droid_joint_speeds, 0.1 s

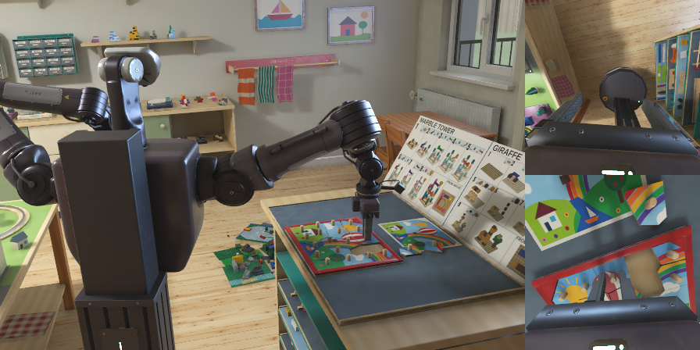R joints 14 116 -37 100 -64 21 3, 321 -577 37, 0 0 -100, -100 -1 0, 24. L joints 162 43 -117 141 -65 51 -173, 283 138 205, 0 0 -100, 0 -100 0, 110. Torso joints 584. Base. Camera -983 -361 667, 95 6 -32, 5 -100 -4

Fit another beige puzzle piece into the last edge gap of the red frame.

[0.04, 0.16, 0.16, 0.02, -0.18, 0.17, -0.02, 0.78, 0.00, 0.01, 0.00, 0.01, 0.00, 0.00, 0.00, 0.00, 0.001, 0.000, 0.000, 0.00]
